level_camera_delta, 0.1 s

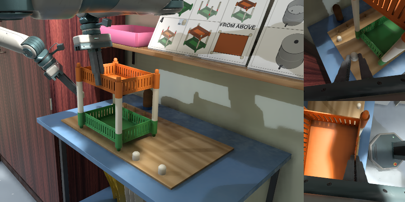R -174 282 975, 18 97 -18, -71 0 -70, 3. L -300 390 1160, 61 76 20, 31 0 -95, 24. Base. Camera 1275, 1 34 94, 100 -4 0

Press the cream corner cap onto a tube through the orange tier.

R500502499500500500528 L500500500500500500476 B500500500
